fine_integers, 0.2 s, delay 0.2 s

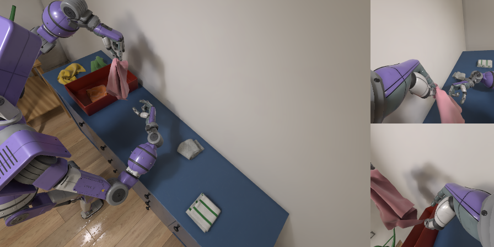R 543 -114 195, -17 98 -7, 98 18 11, 25, tips 15 19 124, 15 74 125, 6 44 75, -10 40 66. L 537 -14 441, -3 -31 -95, -75 63 -18, 0, tips 10 -39 124, 17 -52 126, 6 -45 63, -10 -43 56. Base. Camera 180 -614 1000, 49 26 -83, 67 -73 16
54283,-11358,19510,-10605,-14227,-11322,2464,1521,1932,12407,1524,7419,12543,646,4373,7454,-999,3989,6599,53693,-1364,44088,12126,-26925,4087,0,1027,-3940,12447,1656,-5162,12565,633,-4493,6296,-1038,-4291,5574,0,0,0

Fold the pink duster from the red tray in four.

54483,-11024,18867,-9571,-14521,-11258,2490,1534,1908,12408,1518,7473,12538,642,4374,7464,-999,4009,6554,53654,-1439,44336,8748,-27920,3738,0,1769,-6412,11400,2140,-2765,11415,635,-4500,6296,-1065,-4210,5647,-12,-5,-1
